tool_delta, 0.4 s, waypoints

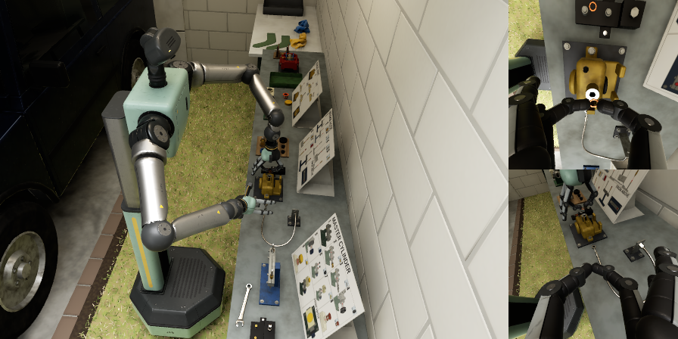R 28 1203 1183, 33 57 75, 92 0 -40, 0, tips 0 -10 144, 23 91 138, 0 4 146, -23 91 138. L 115 1278 1465, 1 100 0, 100 -1 -7, 8, tips 0 14 129, 23 -83 143, 0 -11 130, -23 -83 143. Base. Camera 1398, 2 65 76, 100 -3 0

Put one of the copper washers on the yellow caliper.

R500500500t500502499i500500500m500496499r500500500 L494500502500500500492t500497498i500500500m500504498r500500500 B500500500
